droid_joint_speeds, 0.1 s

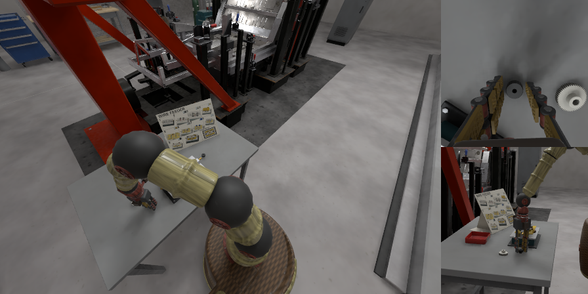R joints -27 24 36 90 0 30 -109, 525 252 29, 0 0 -100, 70 72 0, 38. Torso joints 257. Base. Camera 36 145 923, 47 -43 -77, -66 -75 1

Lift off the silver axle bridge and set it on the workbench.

[0.06, -0.33, -0.14, 0.15, 0.00, 0.32, 0.11, 0.46, 0.000, 0.000, 0.000, 0.00]
